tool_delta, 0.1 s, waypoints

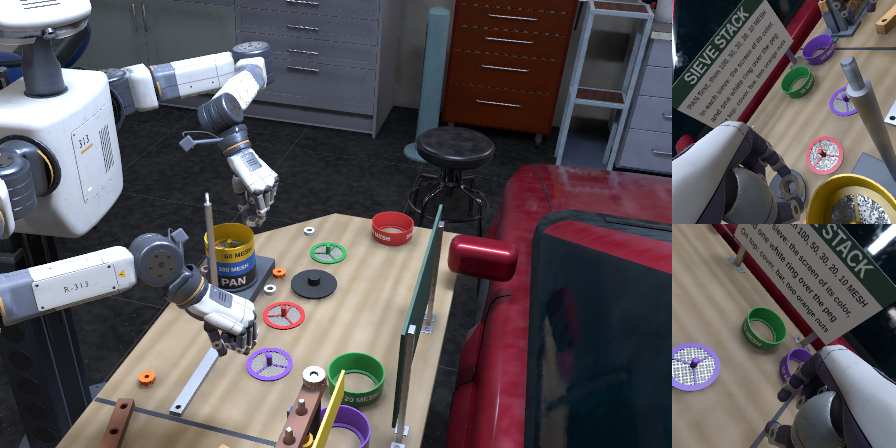R -151 765 830, 0 100 0, 100 0 7, 11, tips 15 28 125, 15 66 125, 6 43 74, -10 40 66, -21 39 60. L -155 723 1182, 0 100 1, -73 0 68, 12, tips 15 -28 124, 15 -64 125, 6 -45 63, -10 -42 56, -22 -42 51. Base. Camera 917, 1 53 85, 100 -3 0

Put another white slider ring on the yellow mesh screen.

R501500499500500500501t500500500i501500500m500500500r500499499l500500500 L527537529500501489488t501489497i502511497m500500500r500500500l501501501 B500499500
